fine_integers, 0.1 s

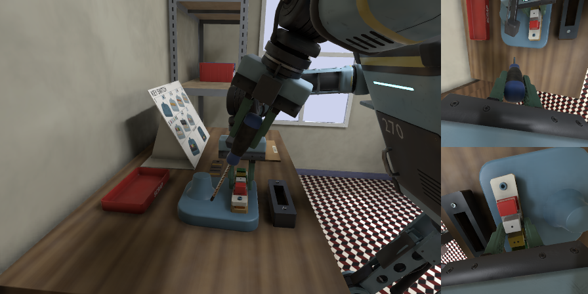R 487 26 65, -1 3 -100, 100 -1 -1, 36. L 483 199 241, 38 -18 -91, -89 20 -41, 29. Base. Camera 487 644 364, 8 -95 -31, -100 -9 2
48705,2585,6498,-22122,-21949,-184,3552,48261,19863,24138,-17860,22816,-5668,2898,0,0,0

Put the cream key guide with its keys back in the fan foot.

48695,2580,6321,-22188,-21927,-324,0,48276,19875,24136,-17860,22815,-5676,0,12,17,2
